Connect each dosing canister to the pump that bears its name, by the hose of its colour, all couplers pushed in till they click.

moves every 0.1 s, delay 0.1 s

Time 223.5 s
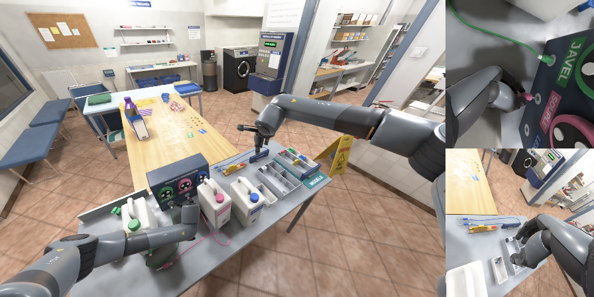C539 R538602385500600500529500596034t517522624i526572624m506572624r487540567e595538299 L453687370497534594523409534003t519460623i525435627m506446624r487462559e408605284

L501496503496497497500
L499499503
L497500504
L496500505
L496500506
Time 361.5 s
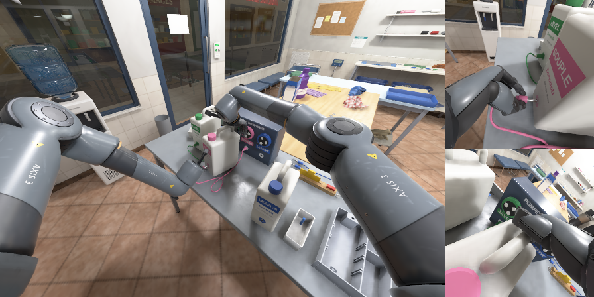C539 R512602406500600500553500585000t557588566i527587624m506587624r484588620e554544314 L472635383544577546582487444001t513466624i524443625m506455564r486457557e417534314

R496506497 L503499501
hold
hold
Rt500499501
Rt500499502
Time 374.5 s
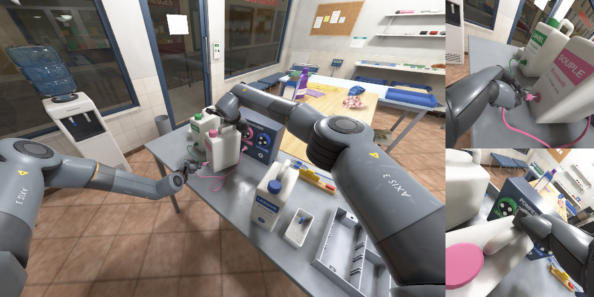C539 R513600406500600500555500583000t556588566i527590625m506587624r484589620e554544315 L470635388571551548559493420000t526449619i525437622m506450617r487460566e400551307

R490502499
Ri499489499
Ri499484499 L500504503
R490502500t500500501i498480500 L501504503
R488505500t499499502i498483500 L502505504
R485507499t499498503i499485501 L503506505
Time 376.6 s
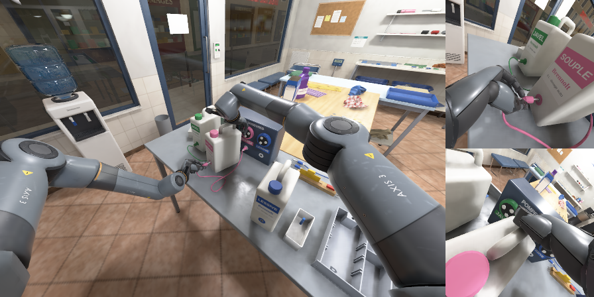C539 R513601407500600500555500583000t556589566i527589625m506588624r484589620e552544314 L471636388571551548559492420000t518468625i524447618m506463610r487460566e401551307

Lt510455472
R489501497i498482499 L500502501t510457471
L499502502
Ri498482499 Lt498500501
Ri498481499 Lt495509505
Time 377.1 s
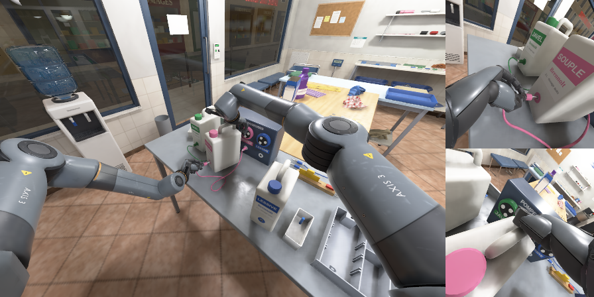C539 R513600408500600500555500583000t556589566i527588625m506588624r484588620e551544315 L471635388571551548559493420000t525451619i525439621m506457615r487460566e401551308

hold
Lt495507503i499514494
Lt495506502i499512495
R492501497 Lt495504501i499511495
R498501500 L501502500t496501500
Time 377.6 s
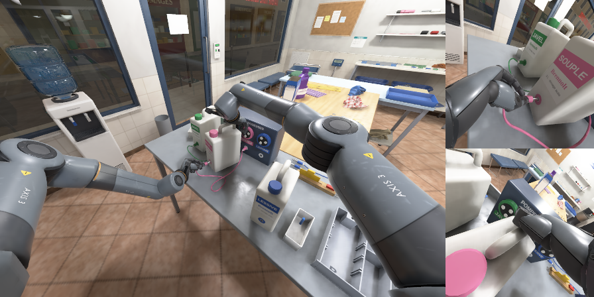C539 R513600408500600501555499583000t556589566i527588625m506588624r484588620e552544314 L471635389571551548559493420000t524461624i524445620m506461613r487460566e401551307

R500500501 L500501500
R498499499
hold
hold
Lt497493498
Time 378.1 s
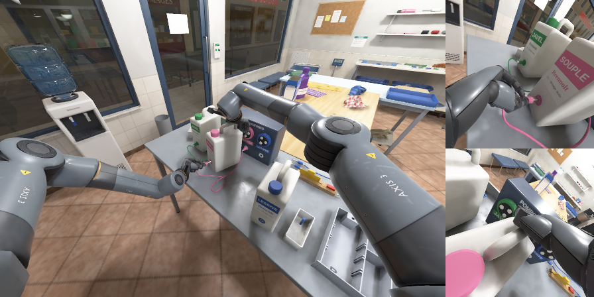C539 R515601408500600500554500584000t556588566i527585626m506588624r484589620e553544314 L471635389571551548559492420000t524462624i524446620m506462612r487460566e401551307

R494499498 Lt494513499i501488501m500482511
Lt493520498i501490499m500485509
Rt500500501 Lt494521498i501490499m500485508
Lt497515499i501488500m500485504
Lt499503501i501485502m500486503
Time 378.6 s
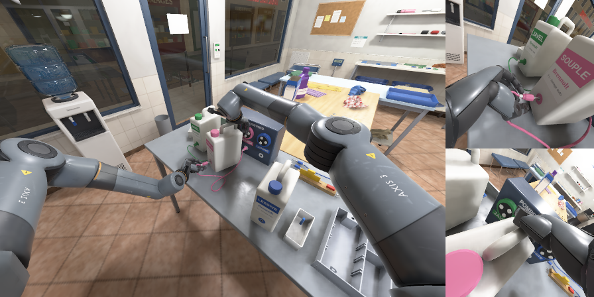C539 R515601408500600500554500584000t556589566i527583626m506588624r484589620e553544314 L471636388571552548559492420020t517478623i525436619m506447621r487460566e401551307

Lt501497501i501491502m500485503
Lt501495501i500499503m500488502
Li500505503m500494501
hold
Lt500499500i500502501
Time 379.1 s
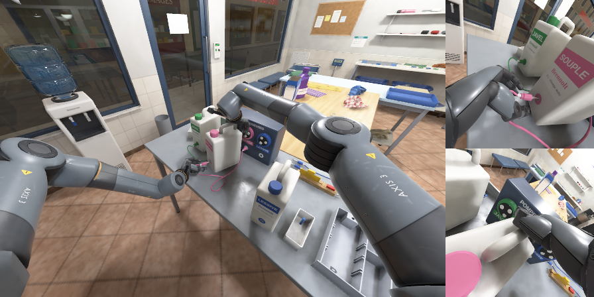C539 R515601408500600500554500584000t556589567i527581626m506588624r484589620e553544314 L471636388571552548559492420036t517480623i526426623m506428625r487460566e401551307

Li500500501
hold
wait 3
R494498497 L497499498
hold
hold
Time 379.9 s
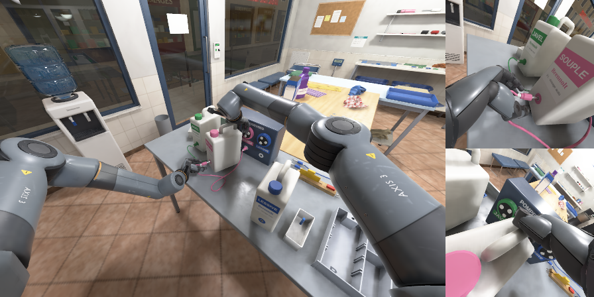C539 R515601408500600500554500584000t556589567i527581626m506588624r484589620e553544314 L471635388571552548559492420035t517479623i526428624m506428625r487460566e401551307

hold
hold
L500498501500501500500
L501497502500502500500
L500497503500502500500
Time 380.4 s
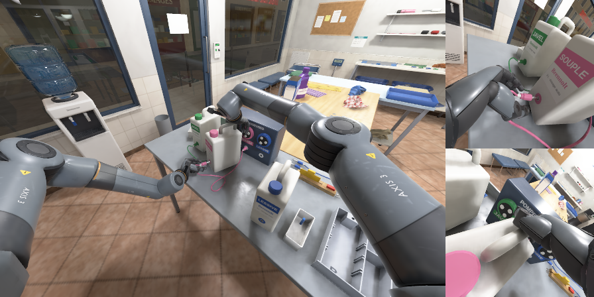C539 R515601408500600500554500584000t556588567i527581626m506588624r484589620e553544314 L471635389572552547558492419035t517479623i526428624m506428625r487460566e401551307

L499498502500502499500
hold
hold
hold
Lt502486501i499508501m500510501
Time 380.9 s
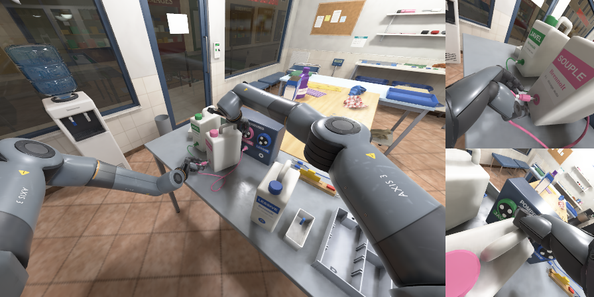C539 R515601408500600500554500584000t556588567i527581626m506588624r484589620e553544314 L472635389573551545556492418035t517479623i526428624m506428625r487460566e401551307

Lt503481500i499513499m500514497
Li499514497m500515495
L500499499i498516495m500515493
Lt501493499i499516494m500514494
Lt502488496i499516493m500513493
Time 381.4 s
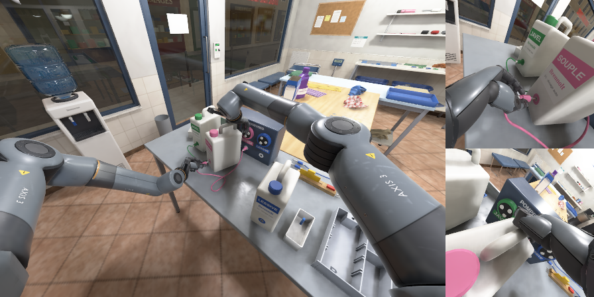C539 R515601408500600499554500584000t556589567i527581626m506588624r484589620e553544314 L472635389573551545556492418007t519468625i525442623m506446621r487460566e401551307

Lt503480493i499516492m500513492
Lt504476492i499516492m500514491
Lt504471489
Lt505466487m500512493
hold
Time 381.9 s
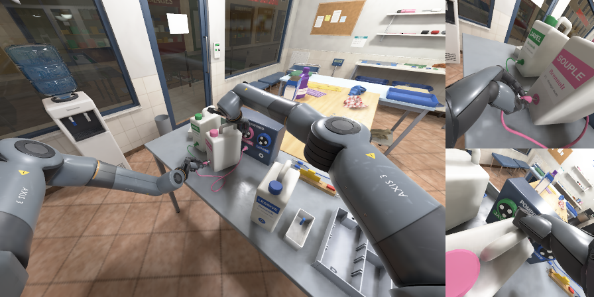C539 R515601408500600500554500584000t556589567i527581626m506588624r484589620e553544314 L472635389573551545556492418005t521468625i524444622m506451618r487460566e401551307

hold
Lt502478492i499514493m500507495
Lt504468486i499515493m500510492
Lt506460480m500513490
Lm500514489
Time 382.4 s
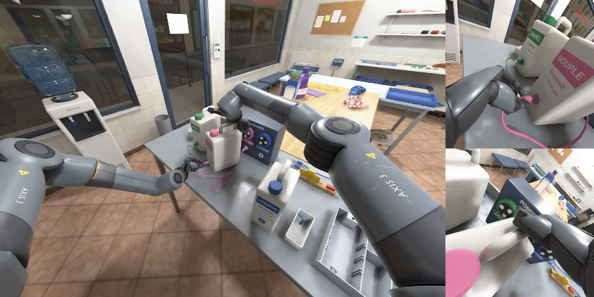C539 R515601408500600500554500584000t556588567i527581626m506588624r484588620e553544314 L472635389573551545556492418004t521468625i524443622m506450618r487460566e401551307

Rt500501499 Lt506460479
L498499499t505461478m500513489
Rt500501499 L498500500
hold
L499500499
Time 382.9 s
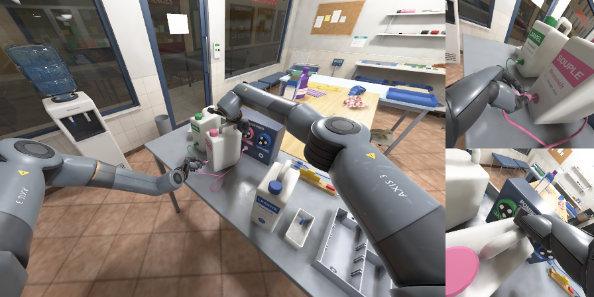C539 R515601408500600500554500584000t557589566i527581626m506588624r484589620e553544314 L471635389573551545556492418000t525460622i525436624m506462608r487460566e401551307

Rt499500501 Lm500491509
Rt499499501 Lm500486511
Rt499499502 Lt501471484i498524490m500486510
Lt500485492i498526489m500485509
Lt499490495i498522492m500485509
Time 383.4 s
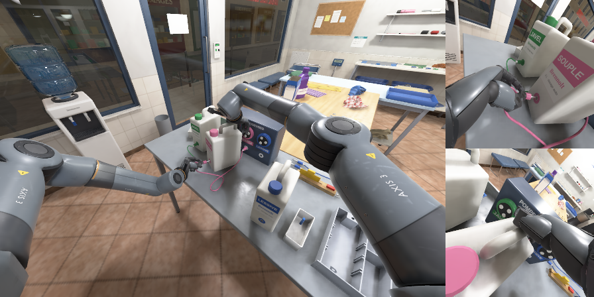C539 R515601408500600500555500584000t556589567i527581626m506588624r484589620e553544314 L471634389573551545557492418000t525447617i525434625m506454616r487460566e400551307

R492499497 Lt500494497
Rt500500499
R492499497t500501498 L502501499t496515504i500498500m500485506
Lt495523505i500495500m500486505
Lt496523504i501495500m500485506
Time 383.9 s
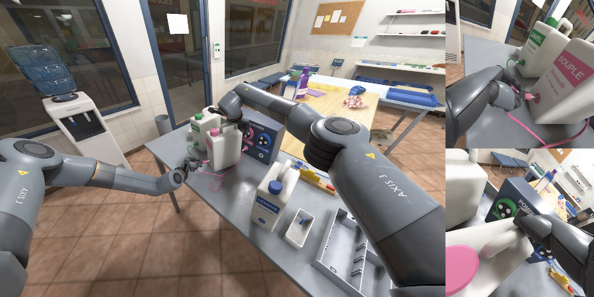C539 R516601408500600499555500583000t556589566i527582626m506588624r484589620e553544314 L471635389573551546557492418000t523453619i525431625m506450619r487460566e400551307

Rt500500501 L500500500t498517502i500500499m500484506
R490499498t500499502 Lt499505501i499508499m500483506
Lt500499500i499511499m500483506
Rt499499502 Lm500482506
Lm500483505
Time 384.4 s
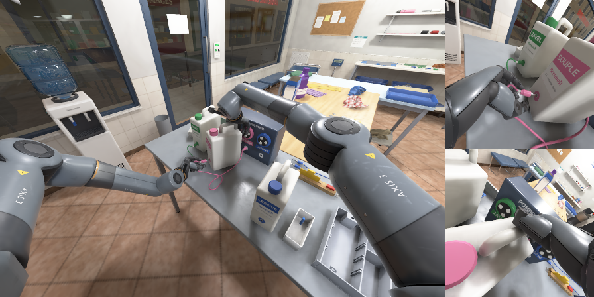C539 R516601408500600499555500583000t556589567i527582626m506588624r484589620e553544314 L471634389573551546557492418023t520470622i526424626m506439623r487460566e400551307

Rt499500500 Lm500484504
Rt500501499 L501500499500501500500m500486502
R492500496 L503500499m500489499
Li499505499m500503497
R494499497 Lm500508498
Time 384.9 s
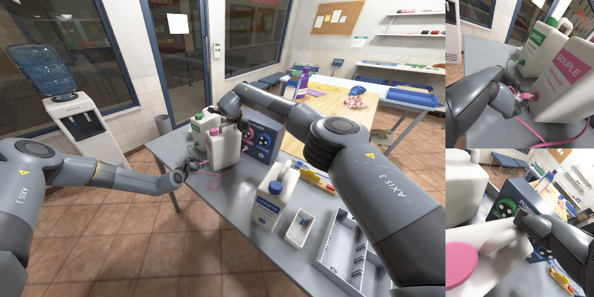C539 R515601408501600499555500584000t556589566i527583626m506588624r484589620e553544314 L471635390573551546557492418025t520469622i525433625m506422626r487460566e401551307

Lm500509499
Lm500506499
Li500503499
hold
Lm500501500
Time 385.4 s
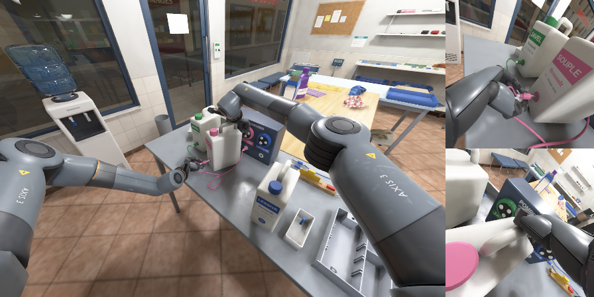C539 R515601408501600500555500584000t556589566i527583626m506588624r484589620e553544314 L471635390573551546557492418020t520469622i525435624m506431624r487460566e401551307

hold
Li500502500
hold
L499500499
R495498499 L499499502500502500500
R498497500 L499498506500504500500
R498497500 L499498507500505500500
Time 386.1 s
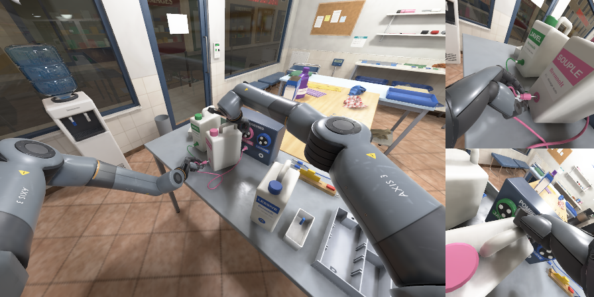C539 R516601408500600500554500584000t556589566i527582626m506588624r484589620e553544314 L471635390573551545556492417019t520469622i525436624m506432624r487460566e401551307

L499499506500504500500
R497497498i499489499 L500499503500503500500
hold
L499499499
hold
